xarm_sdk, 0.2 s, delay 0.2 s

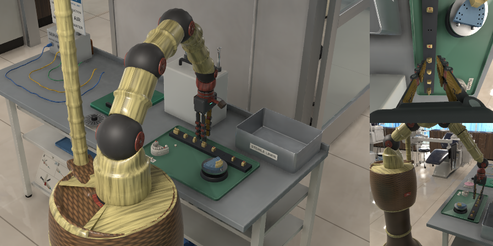R 564 435 87, -1 -1 -100, -91 -41 2, 32. Base. Camera -417 -1182 1355, 41 74 -54, 88 -48 0
arm.set_servo_cartesian([564.3, 435.1, 87.1, 178.9, -0.4, -65.5])
arm.set_gripper_position(204)
base.move(0.0, 0.0, 0.0)

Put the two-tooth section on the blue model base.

arm.set_servo_cartesian([567.8, 448.4, 67.8, 179.5, 0.0, -71.4])
base.move(0.1, -0.2, 0.0)
